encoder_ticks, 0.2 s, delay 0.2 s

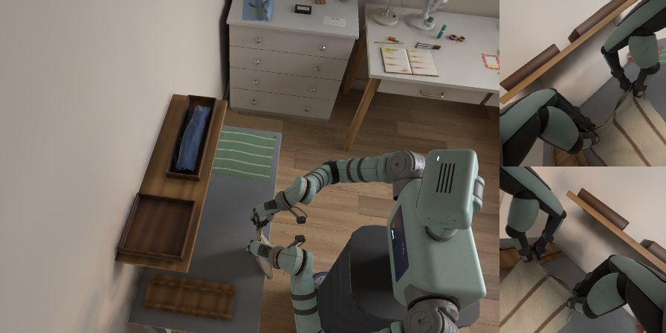R joints 40 27 -26 122 52 -102 77, 509 -74 971, 21 24 -95, 95 15 25, 0, tips 14 27 104, 18 37 104, 5 38 105. L joints 49 25 -36 117 49 -101 84, 511 14 973, 20 -25 -95, -95 19 -25, 0, tips 14 -24 104, 19 -36 103, 3 -35 104. Torso joints 245. Base. Camera 517 456 2111, 3 -55 -83, -99 -11 4
2505,2357,1749,3435,2635,887,2922,0,14,27,104,18,37,104,5,38,105,2600,2332,1638,3375,2611,902,3005,0,14,-24,104,19,-36,103,3,-35,104,245,0,0,2048

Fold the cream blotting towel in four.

2488,2365,1724,3336,2466,1135,2810,0,14,43,99,16,28,99,4,32,102,2587,2343,1607,3278,2442,1135,2914,0,14,-40,99,16,-28,100,4,-32,102,245,0,0,2048
